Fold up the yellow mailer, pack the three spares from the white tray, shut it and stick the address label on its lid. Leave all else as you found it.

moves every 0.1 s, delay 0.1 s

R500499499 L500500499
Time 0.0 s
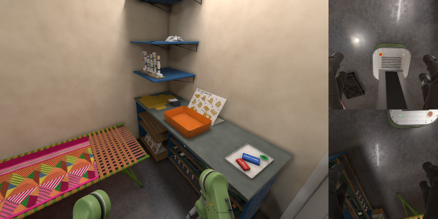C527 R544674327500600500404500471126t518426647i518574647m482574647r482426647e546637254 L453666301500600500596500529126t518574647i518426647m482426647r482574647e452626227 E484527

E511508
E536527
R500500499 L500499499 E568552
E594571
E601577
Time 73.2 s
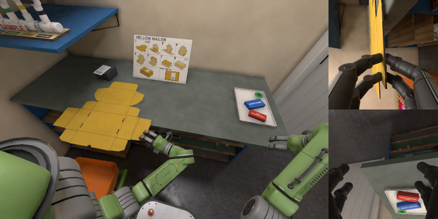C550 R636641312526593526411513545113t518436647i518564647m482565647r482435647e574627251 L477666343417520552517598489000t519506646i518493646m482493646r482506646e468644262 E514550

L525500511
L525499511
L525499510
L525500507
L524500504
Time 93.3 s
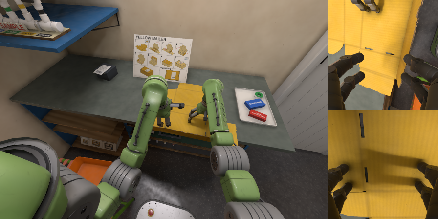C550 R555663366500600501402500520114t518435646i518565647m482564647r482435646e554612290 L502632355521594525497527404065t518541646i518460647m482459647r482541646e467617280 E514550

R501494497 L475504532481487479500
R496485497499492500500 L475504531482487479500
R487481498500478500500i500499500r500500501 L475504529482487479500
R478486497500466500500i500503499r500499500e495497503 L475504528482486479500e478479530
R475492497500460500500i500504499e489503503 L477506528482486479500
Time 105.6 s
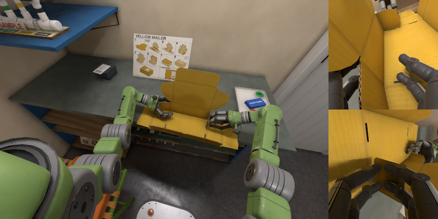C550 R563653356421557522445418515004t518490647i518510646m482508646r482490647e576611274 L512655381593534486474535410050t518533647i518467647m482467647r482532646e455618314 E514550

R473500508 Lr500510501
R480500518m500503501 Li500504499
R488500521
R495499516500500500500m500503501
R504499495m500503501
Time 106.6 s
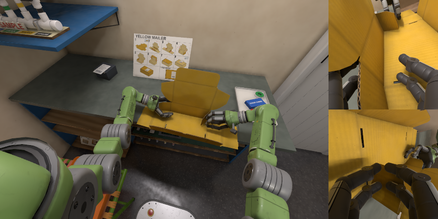C550 R566653358422557524445418517005t518490647i518510646m482512647r482490647e578610275 L512656381593534487474535410050t518533647i518466647m482467647r482533646e456618314 E514550

R523500510500509500500 Lr500511502
hold
hold
Li500505499
hold
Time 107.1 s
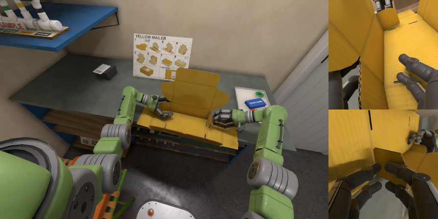C550 R572653360424557530447418521005t518490647i518510646m482511647r482490647e580610275 L512655381593534487474535410050t518533647i518467647m482467647r482533647e456618314 E514550

hold
R499500501 Lr500511501
hold
hold
hold
R511499483500497500500 Li500506499
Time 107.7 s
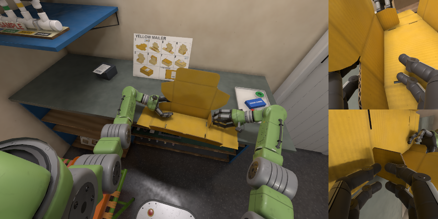C550 R572653361424557530447418521005t518490647i518510646m482511647r482490647e580610276 L512655381593534487474535410050t518533647i518467647m482467647r482533647e455618314 E514550

R522498466500494500500
R526498459500493500500
R523498457499493500500
R514499455499494500500
R504502453500495500500
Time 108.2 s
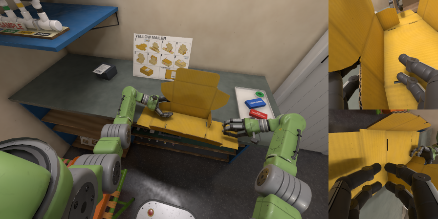C550 R583653340421558523445418515005t518490647i518510646m482511647r482490647e583608267 L512655381593535486474535410050t518533647i518467647m482467647r482533647e455618314 E514550

R495504451505497499500
R490504451511498497500
R487505451514499496500
R485505456514499496500e467515459 Le500502498
R479505477503499500500e478511479
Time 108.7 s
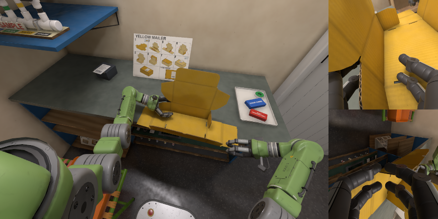C550 R579655315425557533439421499005t518490647i518510646m482511647r482490647e568614244 L512655381593534487474535410049t518533647i518467647m482467647r482533647e456618315 E514550

R473505499490499505500e493507500 Le500502498
R473504513485499506500e502502512 Li500505500
R478503518486499504500e505498517 Lr500512501
R492499524491499502500e511494522
R505495530497500501500 Li500504499
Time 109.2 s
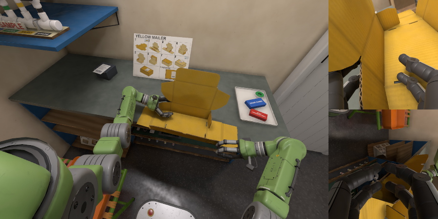C550 R568656321421557520444418514005t518490647i518510646m482511647r482490647e569615249 L512655382593534487474535410049t518533647i518468647m482467647r482533647e456617315 E514550

R506494534m500499499
R499496536
R491497534
R484497532m500502501
R478497526 Li500503499
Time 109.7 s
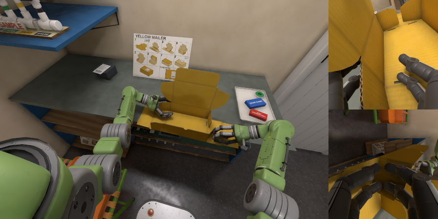C550 R565654339420557519445418514005t518490647i518510646m482508646r482490647e574614262 L512655381593534487474535410049t518533647i518468647m482467647r482533647e455617314 E514550

R474497520
R470498510m500502501
R469499502
R473501495i500503502
R480502492i500503502m500499500
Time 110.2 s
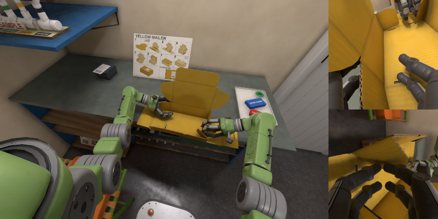C550 R551654344421558520444418514003t518490647i518509646m482510647r482490647e568616261 L512655381593534487474535410050t518533647i518467646m482467647r482533647e456617314 E514550

R488501494
R497501497
R512499502i500500499
R526498506i500499499
R532499504
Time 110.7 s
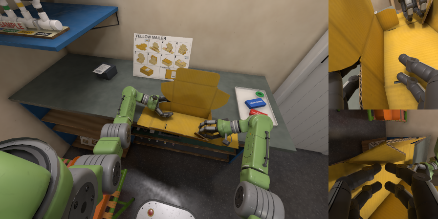C550 R553654344421557520445418514005t518490647i518510647m482510647r482490647e569616262 L512655381593534487474535410050t518533647i518467646m482467647r482533647e456617314 E514550

R531501498m500501500
R525502486
R518502474
R508499465500497499500
R500496461501493499500 Lr500511501
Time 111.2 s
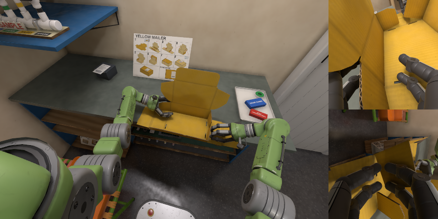C550 R565654334421557520444418513004t518490647i518510646m482510647r482490647e572614258 L512655381593534487474535410050t518533647i518467646m482467647r482533647e455617314 E514550

R496495460507492498500
R495495461513492497500e483504469
R487497470509492497500e484505477
R479500483502492498500
R473503497496493499500
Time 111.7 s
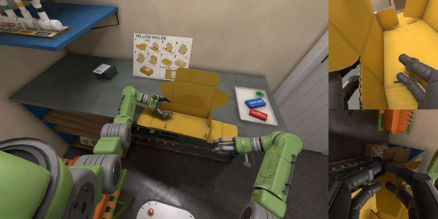C550 R560652318421559517440421496004t518490647i518510646m482510647r482490647e564615245 L512655382593534487474535410050t518533647i518467646m482467647r482533647e456617315 E514550

R472503506493494499500 Li500504500
R478500511493496499500
R487497513494498500500
R496495513
R502493514
